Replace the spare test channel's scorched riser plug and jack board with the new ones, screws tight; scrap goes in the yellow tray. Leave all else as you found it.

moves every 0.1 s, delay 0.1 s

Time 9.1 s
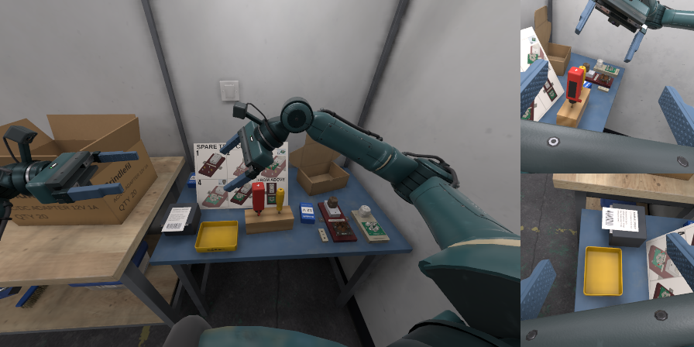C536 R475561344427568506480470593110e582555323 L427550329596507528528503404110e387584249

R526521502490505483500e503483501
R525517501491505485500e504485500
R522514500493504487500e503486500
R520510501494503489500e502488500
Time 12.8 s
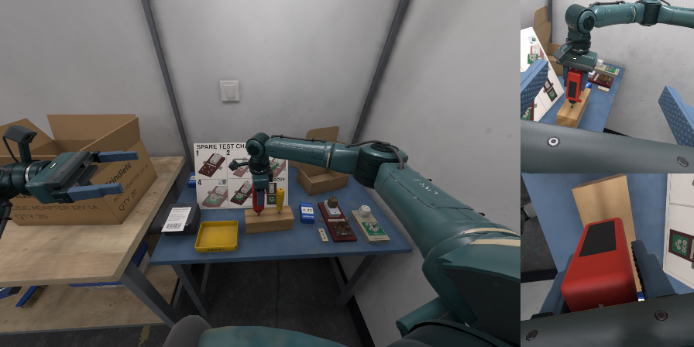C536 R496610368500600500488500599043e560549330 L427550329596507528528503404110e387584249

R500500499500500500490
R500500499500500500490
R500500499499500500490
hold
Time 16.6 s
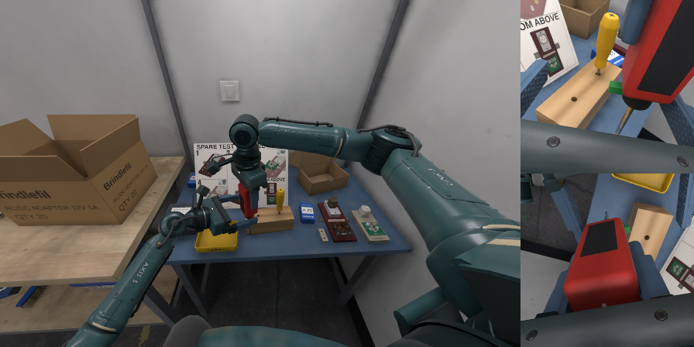C536 R489589343501600500446500584042e562541330 L486602350581526552554500416110e418604252

hold
hold
hold
L492498493
L484495486
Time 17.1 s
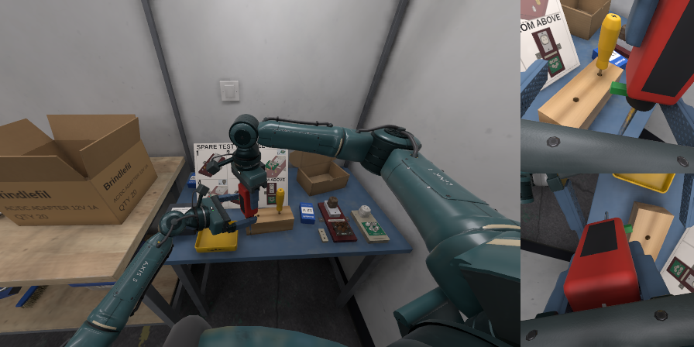C536 R489589343501600500446500584042e562541330 L486602350581526552554500416110e418604252

L480493481500500501500
R502499500 L478492479499500501500
R515500503500501500500e515497497 L475491478499500501500e488499490
R530500507500502501500e529497494 L473492476498500503500e479497481
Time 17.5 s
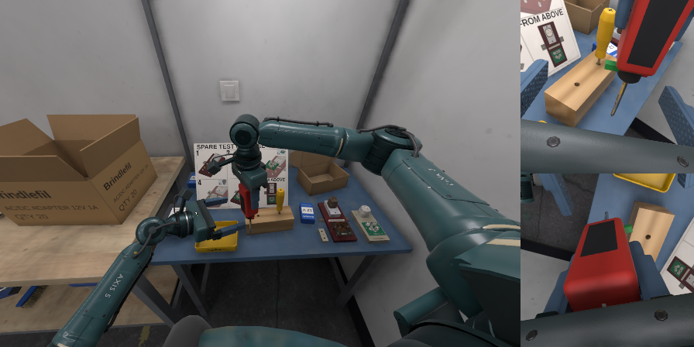C536 R490589343501600500446500584042e563541330 L476599342581527552554500416110e411604245

R546499510500503501500e542499488 L470493476495500507500e470489484
R556499511500503500500e548500483 L466494477493501511500e467483490
R560499513500504499500e548499479 L464495480491501514500e469481495
R561498513500505499500e546500476 L465496481490500515500
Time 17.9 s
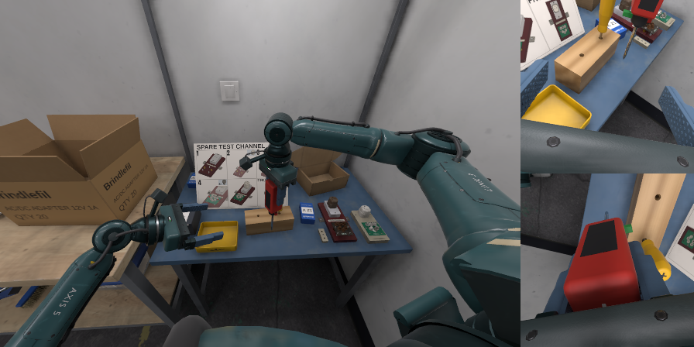C536 R511589348500600501450499587042e579541325 L462596332577541549554500416110e399601238

R561498513500505500500e542499474 L466497482490500515500
R561499513500505500500e539499472 L467497482490501515500
R561499513500505500500e534499472 L467497483490501515500
R561500513500505499500e531498472 L466497483490501516500
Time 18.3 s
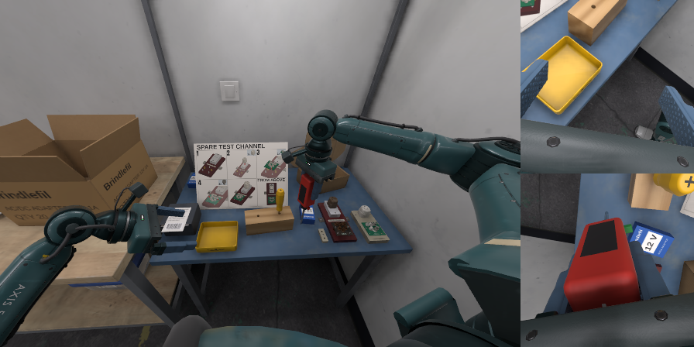C536 R538589354500600501457499590042e598541314 L447595324565564541554500416110e387591237

R561502513500505499500 L465496483491500515500
R559505513500505500500 L465496482491500514500
R551511511 L467496483492501513500
R540517508500502500500 L470496484493501511500
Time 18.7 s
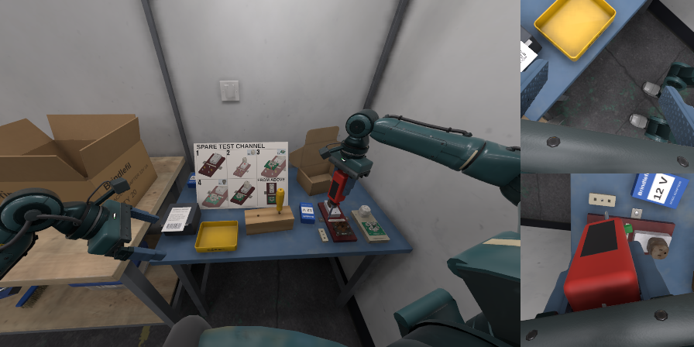C536 R564591359500600500464500593042e610540302 L432593316548582531554500416110e379581237

R523520505500502499500 L475496487494500508500
R509520502 L480497490496500506500
R501513500 L488498494498500503500
hold
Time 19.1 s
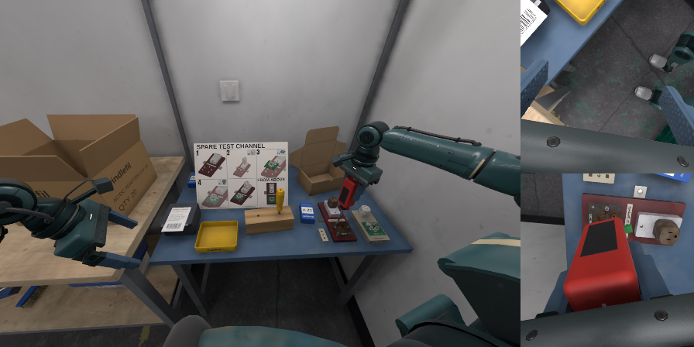C536 R573600361501600500465500594042e613542298 L422592311539589525553500415110e375575235

hold
hold
hold
R499503501
R498508501
